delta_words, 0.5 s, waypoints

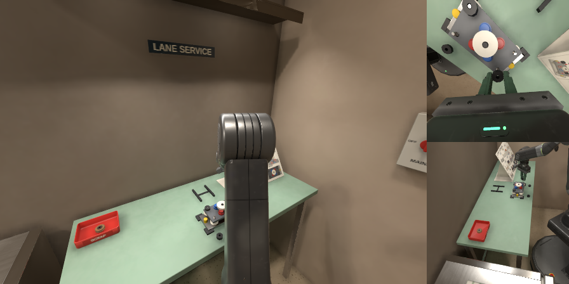R 111 518 621, 0 100 0, 18 0 98, 24. Base. Camera 606, 0 35 94, 100 0 0

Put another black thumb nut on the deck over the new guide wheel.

R down 19 ccw 61 close 24 B500500500
